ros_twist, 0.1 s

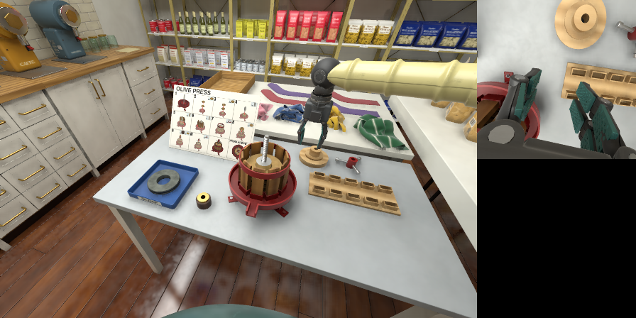R 776 -136 940, -3 -3 -100, -27 -96 3, 56. Head 11 40. Camera 134 15 1353, 75 14 -64, 19 -98 0

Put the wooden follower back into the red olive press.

twist: {linear: {x: 0.173, y: -0.088, z: -0.124}, angular: {x: 0.07, y: -0.06, z: 0.15}}
gripper: {position: 0.060}
head: {pan: 0.00, tilt: 0.00}
